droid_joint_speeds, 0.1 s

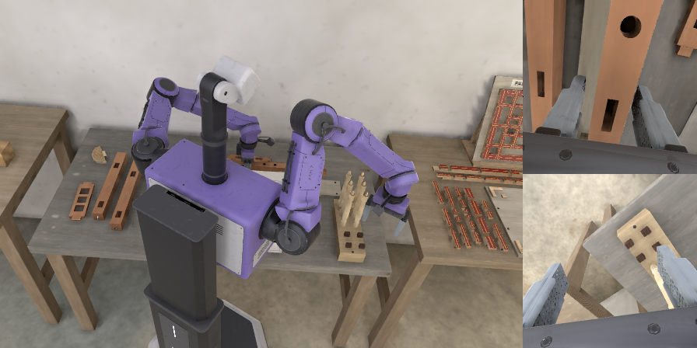R joints 160 -15 -40 127 47 -60 -40, 352 -414 278, 0 0 -100, 0 100 0, 94. L joints 101 38 58 101 73 75 -22, 494 162 92, 1 0 -100, -87 -49 0, 50. Torso joints 720. Base. Camera -594 -471 1276, 64 33 -69, 52 -85 7

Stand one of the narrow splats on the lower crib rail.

[0.00, 0.00, 0.00, 0.00, 0.00, 0.00, 0.00, 0.00, 0.32, 0.08, 0.07, 0.13, 0.14, 0.30, -0.16, 0.47, 0.000, 0.000, 0.000, 0.00]
